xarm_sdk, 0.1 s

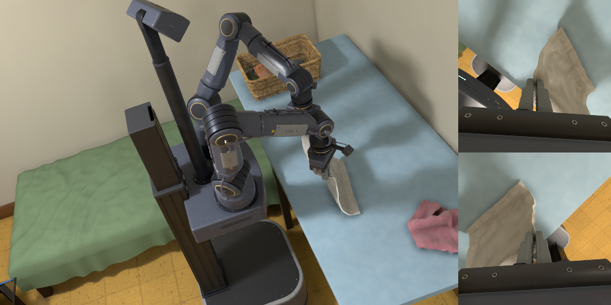R 349 -292 1011, 1 -1 -100, -70 -71 0, 5. L 370 -72 1011, 0 0 -100, 62 -78 0, 4. Base. Camera 19 -1312 2201, 4 73 -68, 94 -25 -22
right.set_servo_cartesian([348.7, -291.7, 1011.2, -180.0, -0.5, -44.7])
right.set_gripper_position(35)
left.set_servo_cartesian([370.4, -72.4, 1010.6, 179.8, 0.1, 38.5])
left.set_gripper_position(29)
base.move(0.0, 0.0, 0.0)

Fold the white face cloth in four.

right.set_servo_cartesian([352.9, -264.4, 1040.4, -180.0, -0.4, -43.1])
left.set_servo_cartesian([366.8, -43.3, 1040.2, 180.3, 0.1, 40.1])
base.move(-0.1, -0.1, 0.0)
